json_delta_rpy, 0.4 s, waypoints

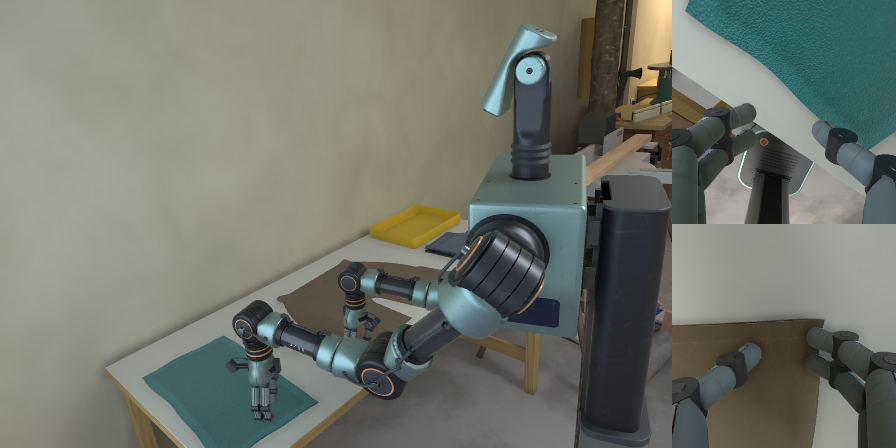R 518 -207 18, 1 0 -100, 28 96 0, 35, tips 0 -27 146, 12 26 146, -12 25 147. L 593 156 88, 0 0 -100, 27 -96 0, 43, tips 0 31 145, 12 -29 146, -12 -29 146. Base. Camera -13 905 876, 42 -83 -35, -90 -42 -10

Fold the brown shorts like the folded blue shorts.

{"right": {"position": {"x": -3.1, "y": -6.7, "z": -5.0}, "rotation": {"roll": -0.1, "pitch": 0.3, "yaw": 0.0}, "grip": 0.17, "thumb": {"thumb_x": 0.0, "thumb_y": 8.1, "thumb_z": 0.0}, "index": {"index_x": 0.0, "index_y": -6.4, "index_z": 0.0}, "middle": {"middle_x": 0.0, "middle_y": -7.6, "middle_z": 0.0}}, "left": {"position": {"x": 0.1, "y": -0.5, "z": 0.0}, "grip": 0.35, "thumb": {"thumb_x": 0.0, "thumb_y": 0.1, "thumb_z": -0.2}, "index": {"index_x": 0.0, "index_y": -1.0, "index_z": -0.2}, "middle": {"middle_x": 0.0, "middle_y": -1.0, "middle_z": -0.2}}}
